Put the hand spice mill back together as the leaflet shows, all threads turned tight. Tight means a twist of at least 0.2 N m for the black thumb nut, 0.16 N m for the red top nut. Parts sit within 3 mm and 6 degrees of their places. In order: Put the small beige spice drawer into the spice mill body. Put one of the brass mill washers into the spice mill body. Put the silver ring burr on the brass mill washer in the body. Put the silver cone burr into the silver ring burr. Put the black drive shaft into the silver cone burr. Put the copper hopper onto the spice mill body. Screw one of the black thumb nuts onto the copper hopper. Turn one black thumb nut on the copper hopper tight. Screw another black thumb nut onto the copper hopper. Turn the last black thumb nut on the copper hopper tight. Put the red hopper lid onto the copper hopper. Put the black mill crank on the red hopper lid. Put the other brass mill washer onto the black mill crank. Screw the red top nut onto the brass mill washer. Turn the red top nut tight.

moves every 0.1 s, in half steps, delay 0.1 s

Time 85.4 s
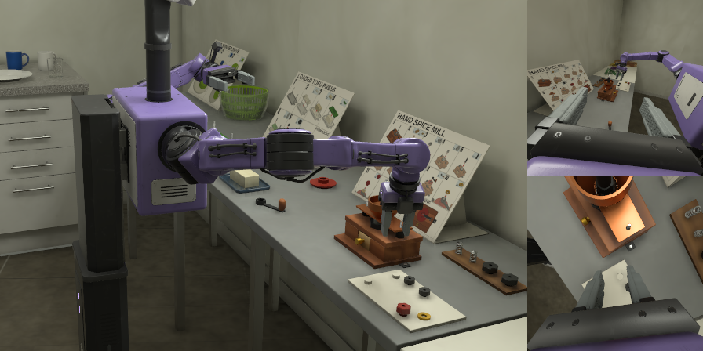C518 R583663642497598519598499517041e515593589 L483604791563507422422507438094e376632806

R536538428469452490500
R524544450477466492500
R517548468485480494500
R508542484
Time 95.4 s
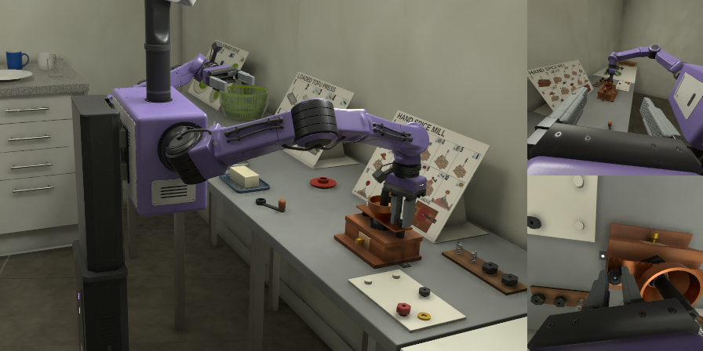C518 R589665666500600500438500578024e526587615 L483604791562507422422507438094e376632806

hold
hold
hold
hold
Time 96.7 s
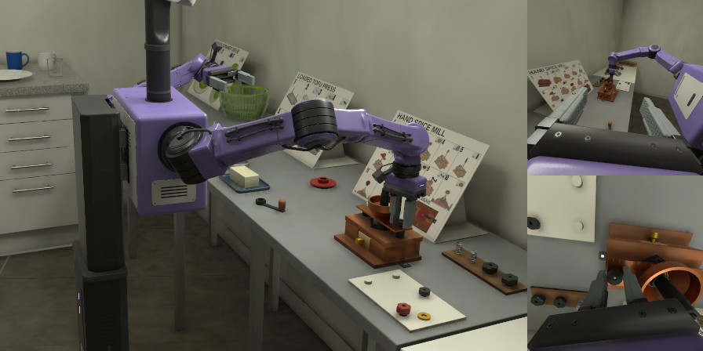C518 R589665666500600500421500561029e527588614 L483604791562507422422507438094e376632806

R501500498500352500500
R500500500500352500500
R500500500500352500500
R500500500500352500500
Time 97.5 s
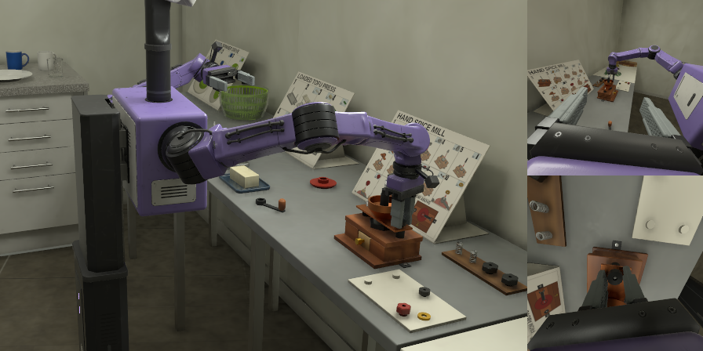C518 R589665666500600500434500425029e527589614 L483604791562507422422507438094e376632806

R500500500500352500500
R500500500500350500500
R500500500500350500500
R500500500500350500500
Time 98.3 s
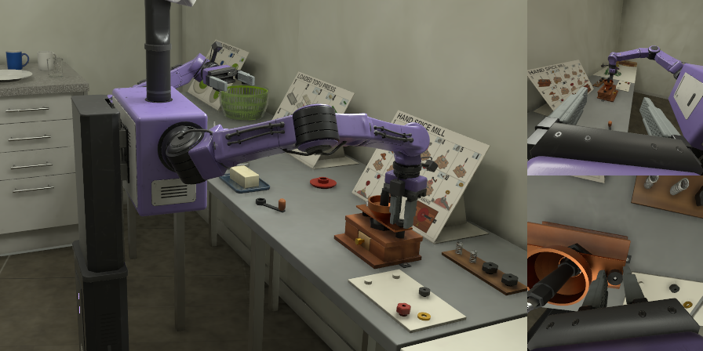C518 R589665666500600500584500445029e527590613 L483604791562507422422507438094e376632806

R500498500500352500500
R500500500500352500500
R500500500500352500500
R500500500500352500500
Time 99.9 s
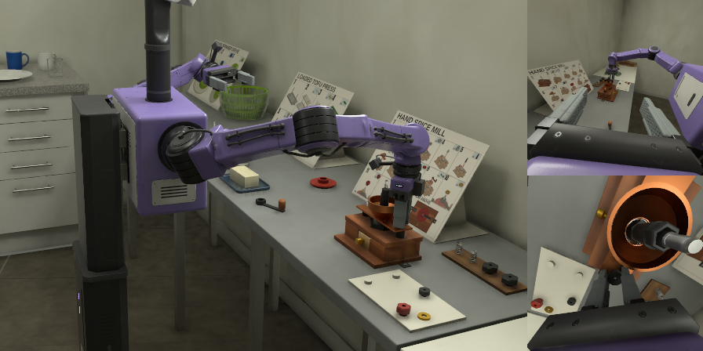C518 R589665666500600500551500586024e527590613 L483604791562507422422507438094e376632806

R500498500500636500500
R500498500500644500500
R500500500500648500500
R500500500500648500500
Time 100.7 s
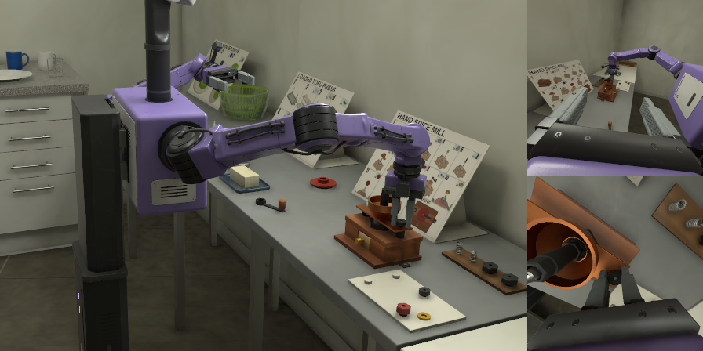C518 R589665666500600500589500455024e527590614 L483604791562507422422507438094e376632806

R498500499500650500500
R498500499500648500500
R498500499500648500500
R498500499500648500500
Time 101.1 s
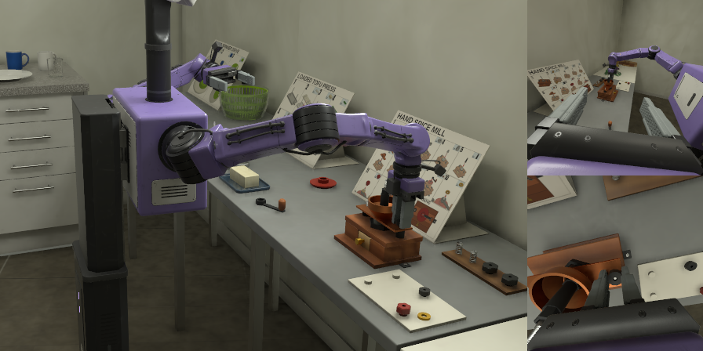C518 R589665666500600500529500404024e527589613 L483604791562507422422507438094e376632806

R500500500500648500500
R500500500500648500500e498494504
R500500500500648500500
R500500500500650500500
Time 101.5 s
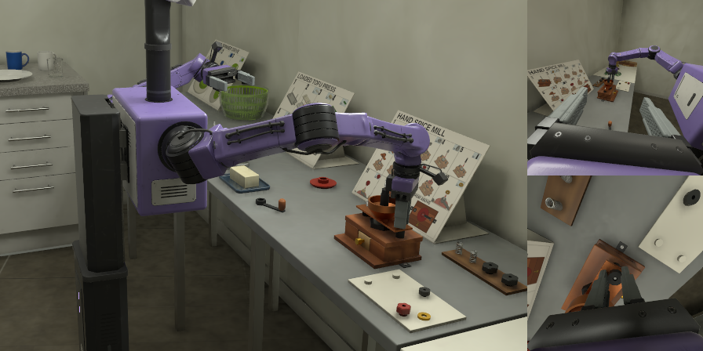C518 R589665666500600500452500412024e527589614 L483604791562507422422507438094e376632806

R500498500500650500500
R500498500500650500500
R500498500500648500500
R500500500500648500500
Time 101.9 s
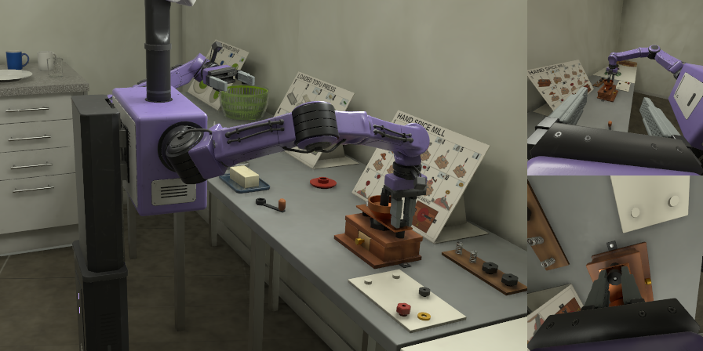C518 R589665666500600500403500475024e527589614 L483604791562507422422507438094e376632806

R500500500500648500500
R500500500500648500500
R500498500500650500500
R500498500500626500500e497490505
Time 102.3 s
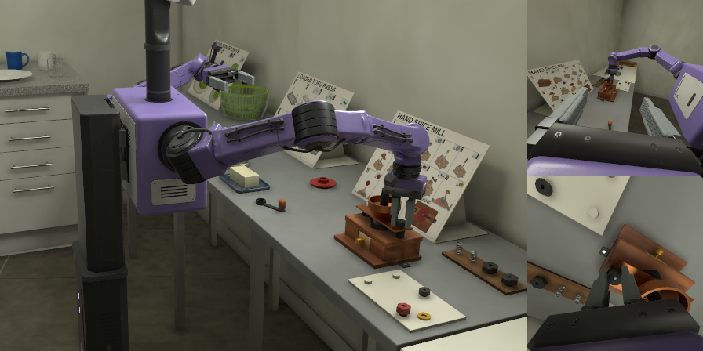C518 R589665666500600500414500552024e527588614 L483604791562507422422507438094e376632806

R500498500500582500500
R500498500500540500500
hold
hold
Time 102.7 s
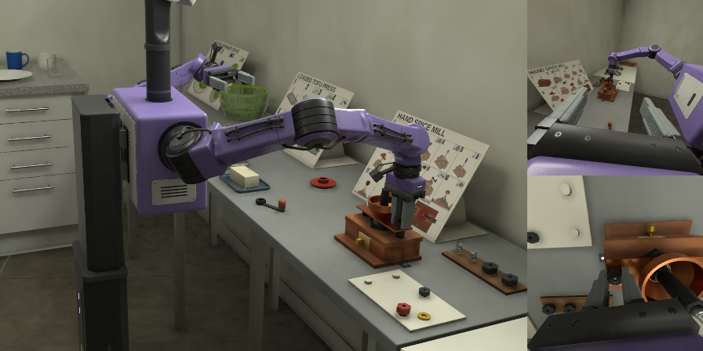C518 R589665666500600500446500584024e526587615 L483604791562507422422507438094e376632806

hold
R500498500500500500510
R500498500500500500505
hold
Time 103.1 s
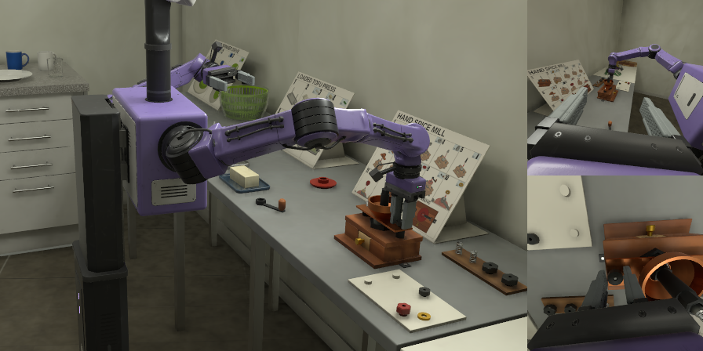C518 R589665666500600500447500585034e526587615 L483604791562507422422507438094e376632806

hold
R500502500500492500500
R500502500500456500500
R500500500500414500500
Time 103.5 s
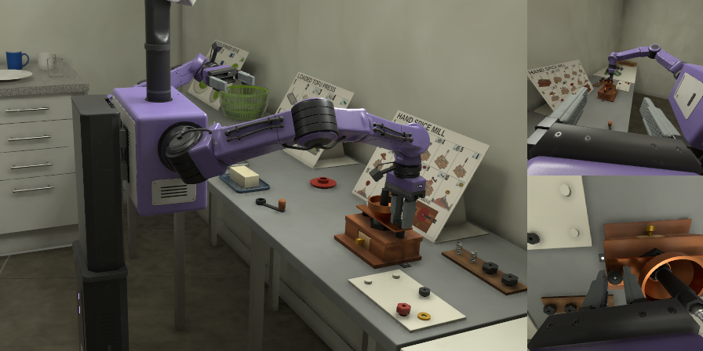C518 R589665666500600500445500584029e526587615 L483604791562507422422507438094e376632806

R500500500500378500500
R500500500500362500500
R500500500500356500500
R500500500500356500500
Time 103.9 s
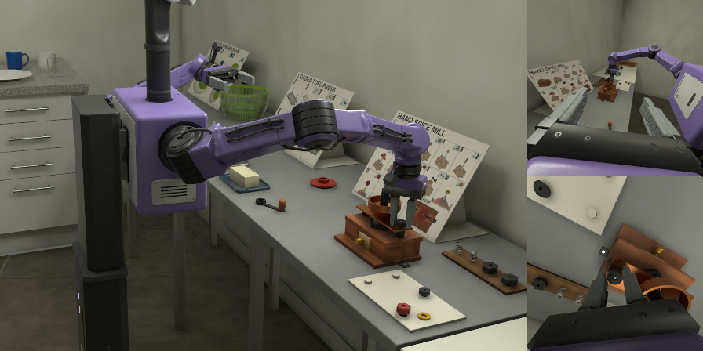C518 R589665666500600500407500537029e527588615 L483604791562507422422507438094e376632806

R500500500500356500500
R498500499500356500500
R498500499501356498500
R500500500501356498500
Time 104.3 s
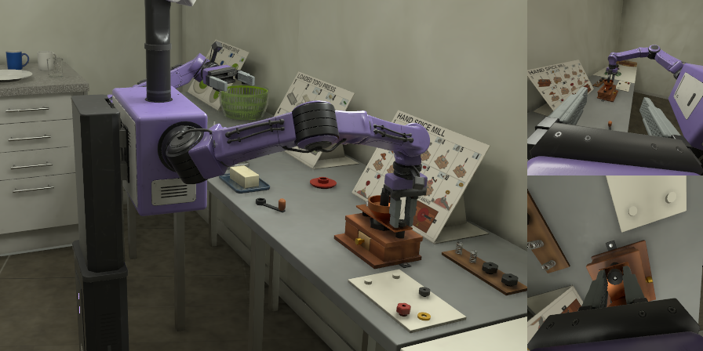C518 R589665666500600500408500460029e527588614 L483604791562507422422507438094e376632806

R501500498500354500500
R501500498500354500500
R500500500500354500500
R500500500500356500500
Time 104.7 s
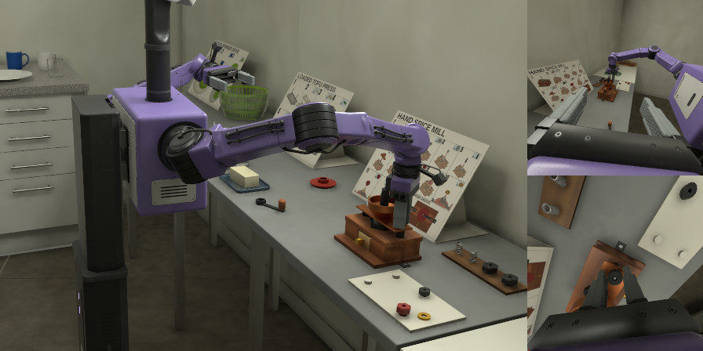C518 R589665666500600500463500407029e527589614 L483604791562507422422507438094e376632806

R500500500500356500500
R500500500500356500500
R500500500500356500500
R500500500500356500500
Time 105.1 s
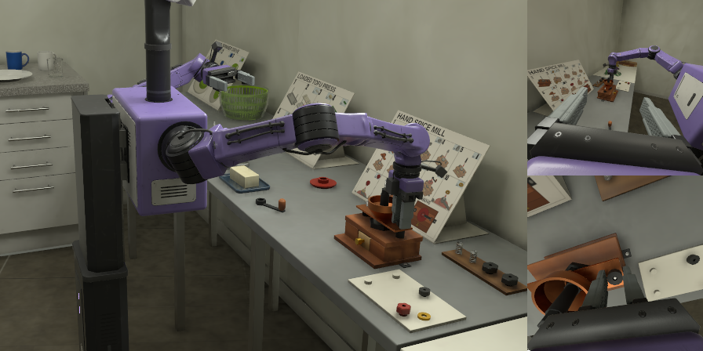C518 R589665666500600500540500408029e527589614 L483604791562507422422507438094e376632806

R500500500500354500500
R500500500500354500500
R500500500500354500500
R500500500500356500500
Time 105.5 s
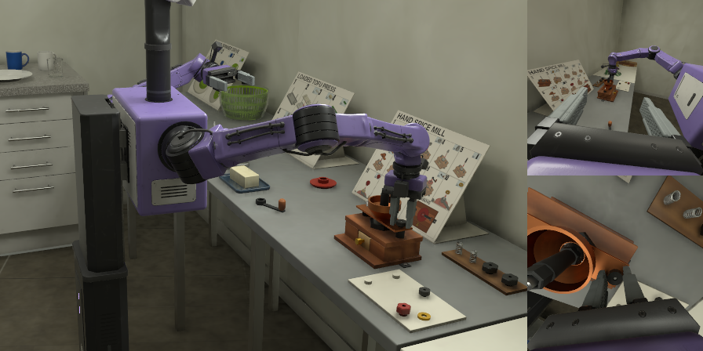C518 R589665666500600500593500463029e527590613 L483604791562507422422507438094e376632806

R500500500500356500500
R500498500500362500500
R500498500500398500500
hold
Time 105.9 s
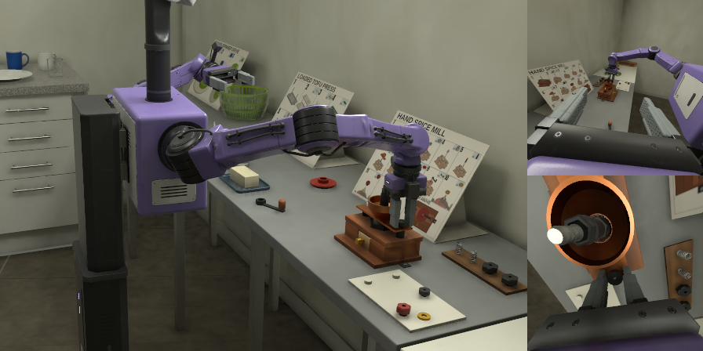C518 R589665666500600500592500538029e527590613 L483604791562507422422507438094e376632806

hold
R500500500500494500491
hold
hold
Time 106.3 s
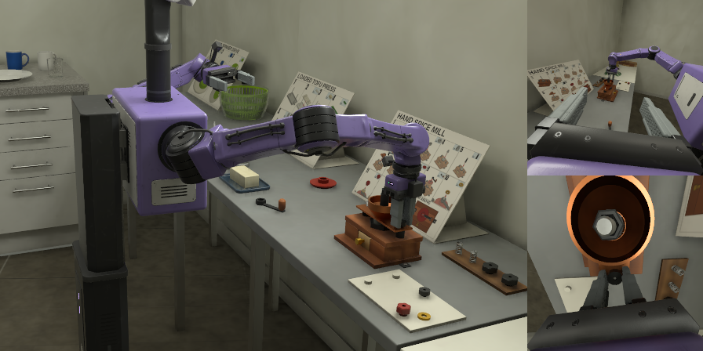C518 R589665666500600500585500553025e527590613 L483604791562507422422507438094e376632806

hold
R500500500500508500500
R500500500500544500494
R500500500500586500500
R500500500500622500500
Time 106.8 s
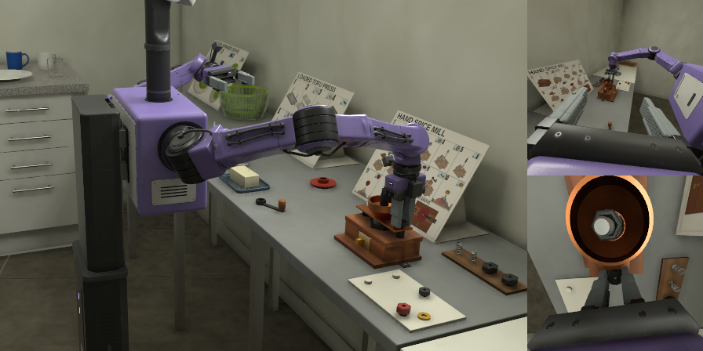C518 R589665666500600500587500549024e527590613 L483604791562507422422507438094e376632806

R500500500500638500500e498494504
R500500500500644500500
R500500500500646500500
R500500500500646500500
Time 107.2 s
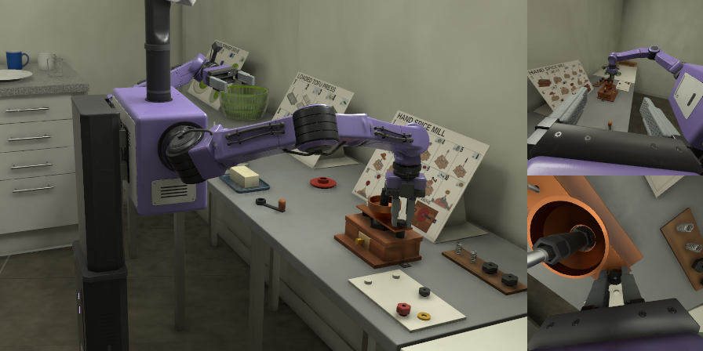C518 R589665666500600500599500483024e527590614 L483604791562507422422507438094e376632806

R500500500501646498500
R500500500501644498500
R500500500500644500500
R500500500500646500500
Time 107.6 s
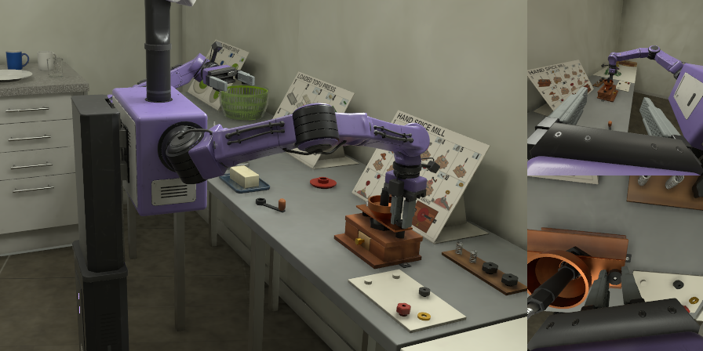C518 R589665666500600500557500418024e527589614 L483604791562507422422507438094e376632806

R500500500500646500500
R500500500500646500500
R500500500500646500500
R500500500500646500500e498492504
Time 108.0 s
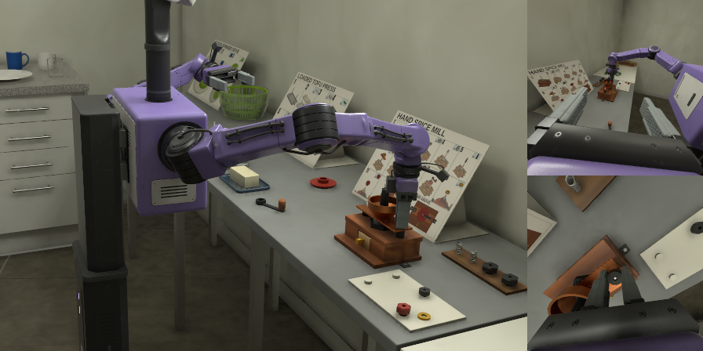C518 R589665666500600500483500402024e527589614 L483604791562507422422507438094e376632806

R500500500500646500500
R500500500500644500500
R500500500500644500500
R500500500500646500500
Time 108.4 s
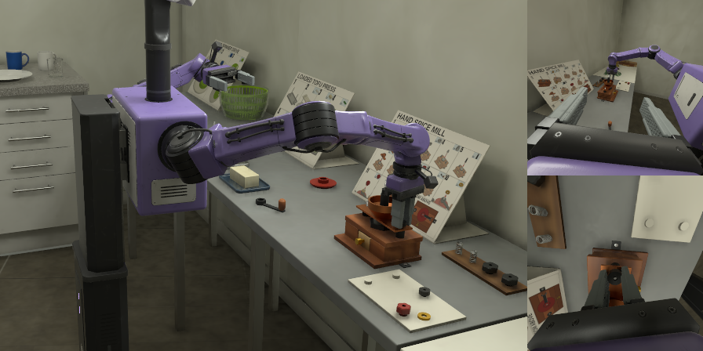C518 R589665666500600500418500443024e527588614 L483604791562507422422507438094e376632806

R500500500500646500500
R500500500500646500500
R500500500500646500500
R500500500500646500500
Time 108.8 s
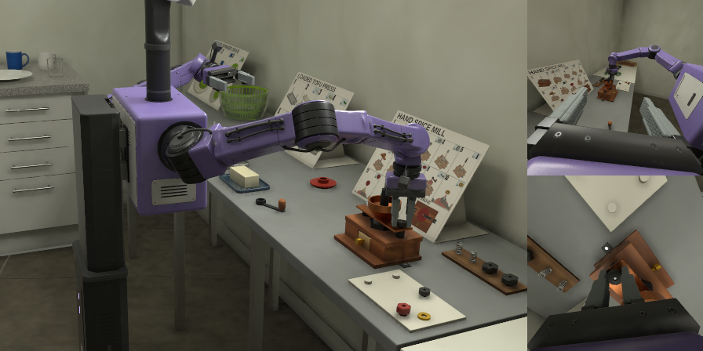C518 R589665666500600500402500518024e527588614 L483604791562507422422507438094e376632806

R500500500500638500500
R500500500500602500500
hold
hold
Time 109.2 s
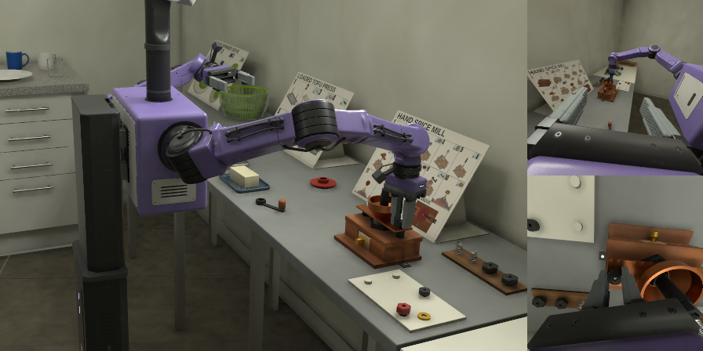C518 R589665666500600500440500580024e527588614 L483604791562507422422507438094e376632806

hold
hold
hold
R500500500500500500510
R500500500500500500505
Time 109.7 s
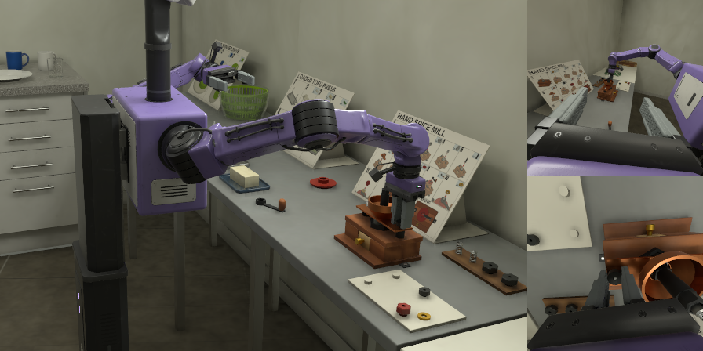C518 R589665666500600500448500585024e527588615 L483604791562507422422507438094e376632806

hold
hold
R500500500500476500500
R500500500500436500500
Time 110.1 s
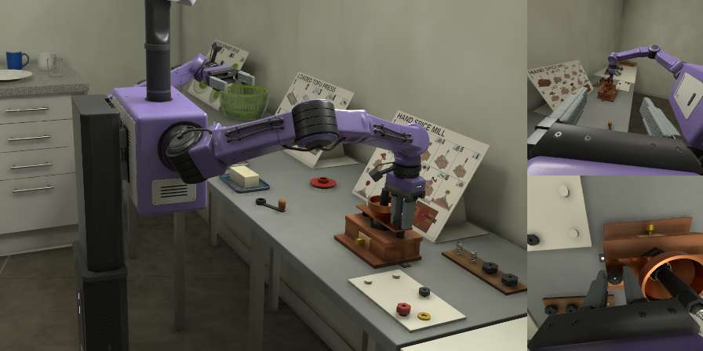C518 R589665666500600500448500585029e527588615 L483604791562507422422507438094e376632806

R500500500500394500500
R500500500500370500500
R500500500500360500500
R500500500500356500500
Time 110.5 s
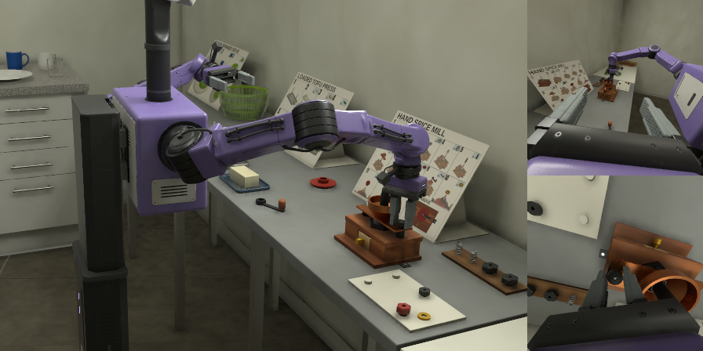C518 R589665666500600500417500555029e527588614 L483604791562507422422507438094e376632806

R500500500500354500500
R500500500500354500500
R498500499500356500500
R498500499500356500500
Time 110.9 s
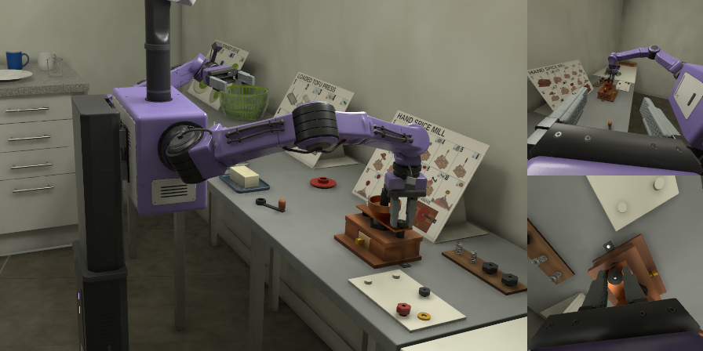C518 R589665666500600500402500480029e527589614 L483604791562507422422507438094e376632806

R498500499500356500500
R500500500500354500500
R500500500500354500500
R502500501500356500500
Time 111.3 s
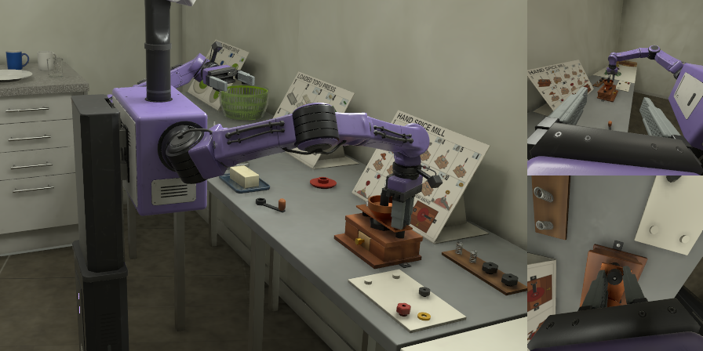C518 R589665666500600500444500417029e527589614 L483604791562507422422507438094e376632806

R500500500500356500500
R500500500500356500500
R500500500500354500500
R500500500500354500500
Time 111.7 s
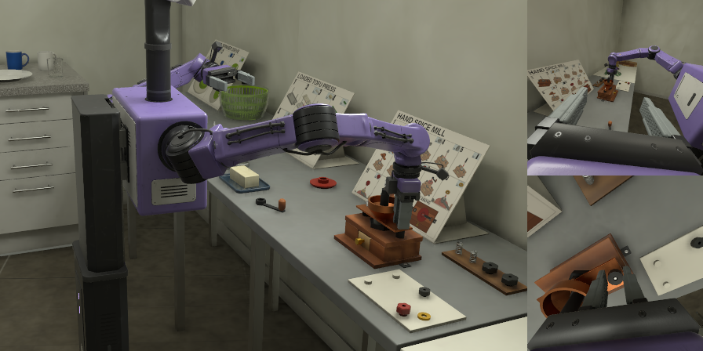C518 R589665666500600500519500402029e527590614 L483604791562507422422507438094e376632806

R500500500500356500500
R500498500500356500500
R500498500500356500500
R500498500500356500500
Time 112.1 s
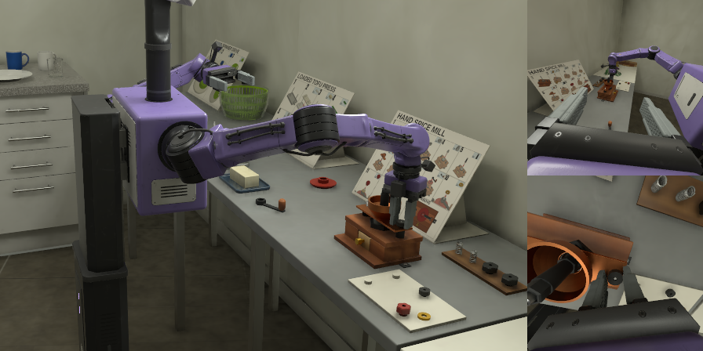C518 R589665666500600499583500444029e527590613 L483604791562507422422507438094e376632806

R500500500502356501500
R500500500502354501500
R501500498500378500500
R501500498500420500500
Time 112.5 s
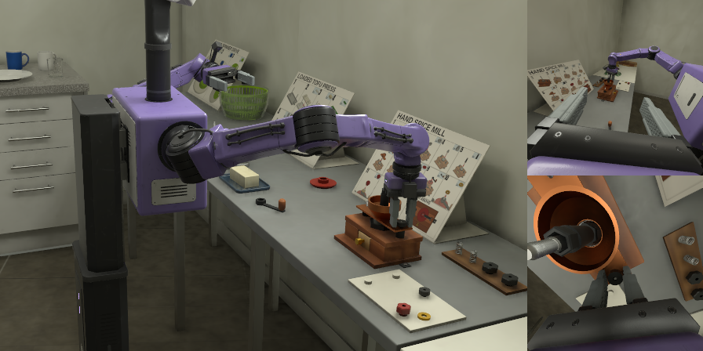C518 R589665666500600500598500519029e527590613 L483604791562507422422507438094e376632806

hold
hold
R500500500500498500491
hold
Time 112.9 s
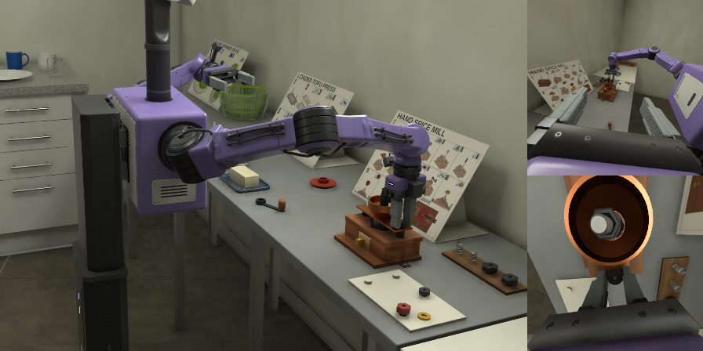C518 R589665666500600500586500552029e527590613 L483604791562507422422507438094e376632806

R500500500500500500500
hold
R500500500500524500500
R500500500500568500494
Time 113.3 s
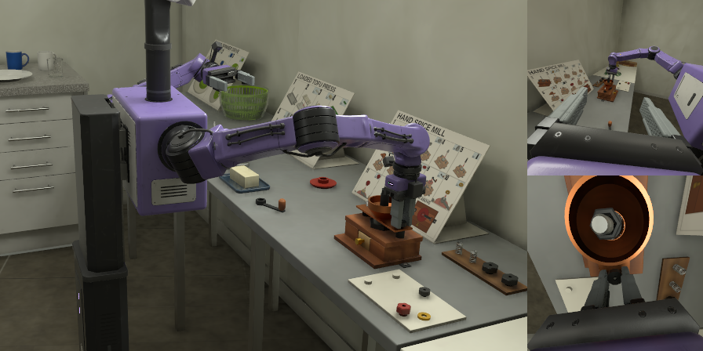C518 R589665666500600500586500550024e527590613 L483604791562507422422507438094e376632806

R500500500500612500500e496492503
R500500500500638500500
R500500500500648500500
R500500500500652500500
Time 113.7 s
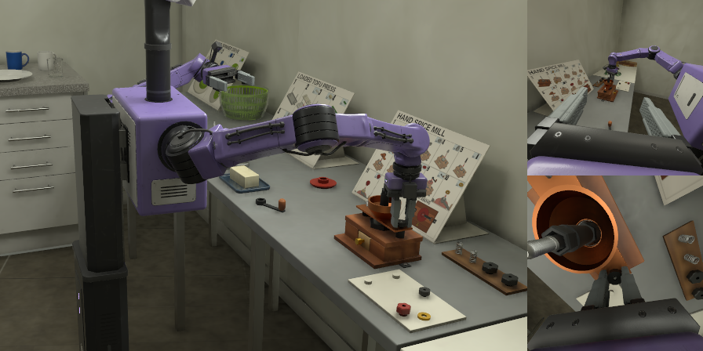C518 R589665666500600500600500498024e527590613 L483604791562507422422507438094e376632806

R500500500500652500500
R500500500500652500500
R500500500500652500500
R500500500500654500500
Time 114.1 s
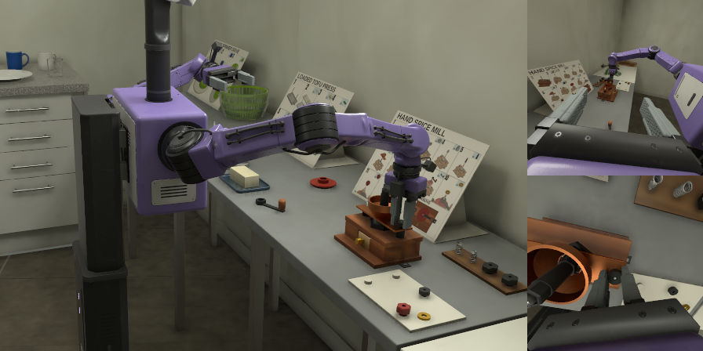C518 R589665666500600500567500426024e527589614 L483604791562507422422507438094e376632806

R500500500500654500500
R500500500500654500500
R500500500500652500500
R500500500500652500500
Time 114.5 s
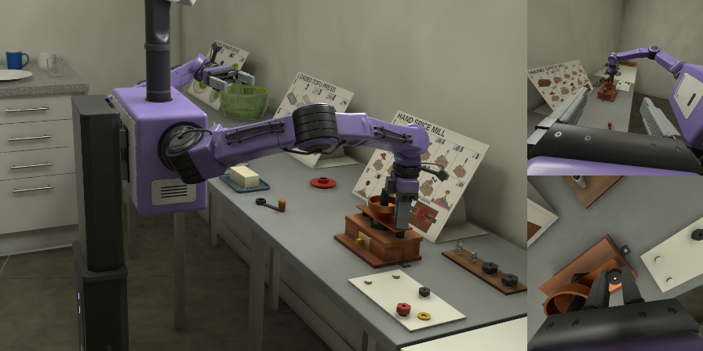C518 R589665666500600500490500401024e527589614 L483604791562507422422507438094e376632806

R500500500500652500500
R500500500500652500500
R500500500500652500500
R500500500500654500500e498492504
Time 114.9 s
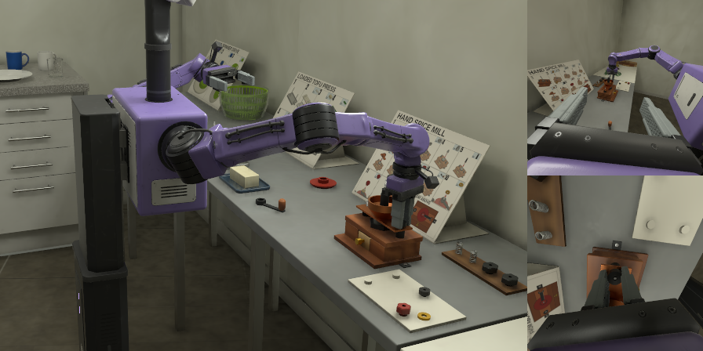C518 R589665666500600500420500440024e527589614 L483604791562507422422507438094e376632806

R500500500500654500500
R500500500500654500500
R500500500500636500500
R500500500500608500500
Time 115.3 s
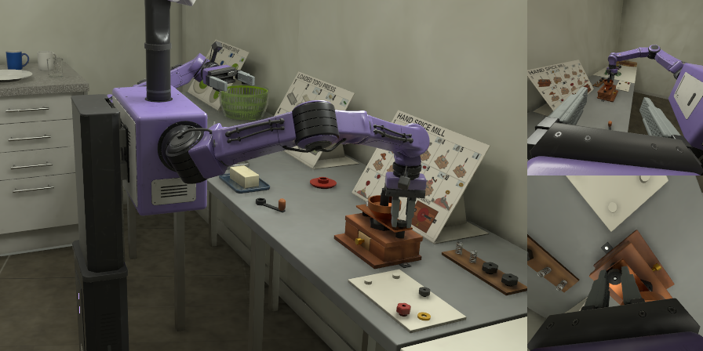C518 R589665666500600500402500518024e527588614 L483604791562507422422507438094e376632806

R499500497500572500500
R499500497500540500500
hold
R500500500
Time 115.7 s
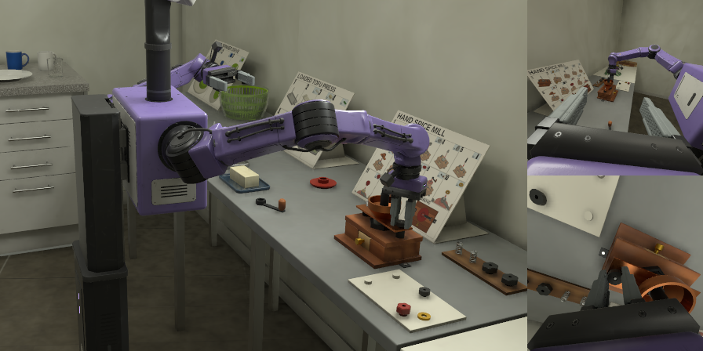C518 R589665666500600500416500554025e527588614 L483604791562507422422507438094e376632806

hold
hold
R500500500500528500500
R500500500500554500500
R500500500500568500500
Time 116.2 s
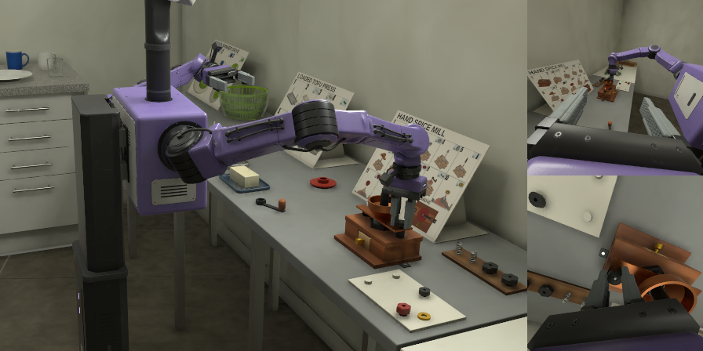C518 R589665666500600500418500557025e527588614 L483604791562507422422507438094e376632806

R500500500500562500500
R500500500500544500500
hold
hold
